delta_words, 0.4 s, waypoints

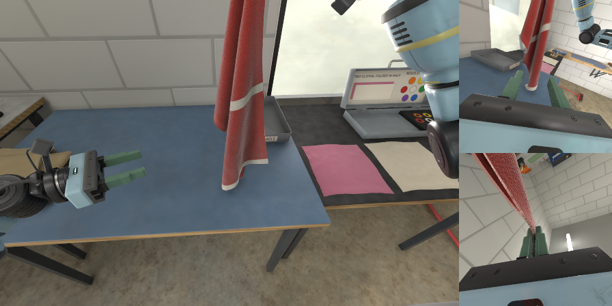R 39 -33 404, -98 7 18, -19 -21 -96, 4. L -207 311 278, 89 6 45, 45 -1 -89, 50. Base. Head -4 45. Camera 1336, 0 71 71, 100 0 0

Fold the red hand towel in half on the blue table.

R right 0 tipaway 0 open 2 L right 0 B500500500
